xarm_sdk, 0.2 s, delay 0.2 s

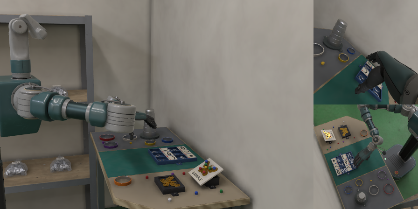R 558 -64 109, 34 7 -94, 93 7 35, 96, tips 15 -12 123, 21 105 124, 4 106 125, -13 107 121, -27 103 103. Base. Camera -127 -1411 573, 48 85 -22, 87 -49 1
arm.set_servo_cartesian([558.1, -64.5, 109.2, 159.6, -2.3, 95.3])
arm.set_gripper_position(850)
arm.move_thumb(15.1, -12.0, 123.0)
arm.move_index(20.8, 105.4, 124.3)
arm.move_middle(4.1, 106.1, 125.1)
arm.move_ring(-12.7, 106.5, 121.5)
arm.move_little(-27.5, 102.9, 103.0)
base.move(0.0, 0.0, 0.0)

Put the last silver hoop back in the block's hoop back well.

finish()
